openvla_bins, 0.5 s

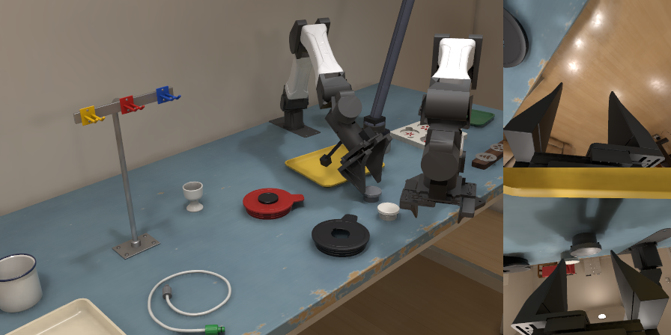R 290 40 1401, 57 81 -14, 65 -34 68, 72. L 360 91 1100, 6 90 44, 93 11 -35, 75. Camera 1489, -5 -90 -43

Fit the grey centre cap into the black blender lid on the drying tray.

131 134 129 130 126 125 245 128 128 128 128 128 128 255
